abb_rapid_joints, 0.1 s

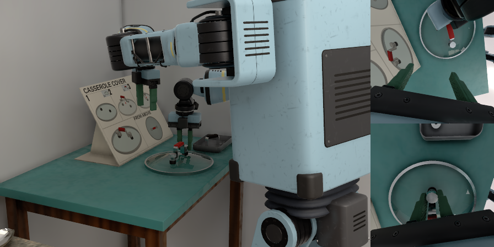R joints 66 7 -69 55 56 -85 -86, 532 -75 50, 0 -1 -100, -77 -64 0, 23. L joints 89 9 -83 57 81 -91 -48, 562 65 217, 0 -1 -100, -99 10 -1, 80. Torso joints 520. Base. Camera -700 906 528, 76 -60 -24, -62 -78 0
T_ROB_R: MoveAbsJ [66.3,7.4,-69.4,55.4,55.9,-85.3,-85.7], vmax, fine, tool0;
T_ROB_R: g_MoveTo 23.2;
T_ROB_L: MoveAbsJ [89.5,9.1,-82.8,57.4,81.0,-90.6,-48.1], vmax, fine, tool0;
T_ROB_L: g_MoveTo 80.2;
Set_torso [520.0];
Set_base [0.0,0.0,0.0];

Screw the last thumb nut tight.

T_ROB_R: MoveAbsJ [65.4,7.3,-67.5,55.9,54.2,-85.8,-63.0], vmax, fine, tool0;
T_ROB_R: g_MoveTo 14.2;
T_ROB_L: MoveAbsJ [89.7,9.2,-82.8,57.7,81.0,-90.7,-48.0], vmax, fine, tool0;
Set_base [0.0,-0.1,0.0];
